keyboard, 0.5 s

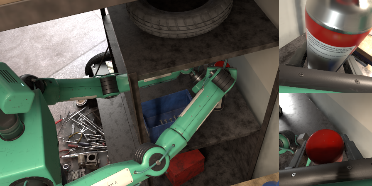R 233 1042 1004, 17 54 82, 98 0 -20, 65. L 237 1218 985, 66 45 -60, -67 -1 -74, 65. Camera 1343, -8 75 65, 100 10 0

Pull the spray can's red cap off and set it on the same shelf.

R> f2 s5 x8 L> a1 r1 w4 x10
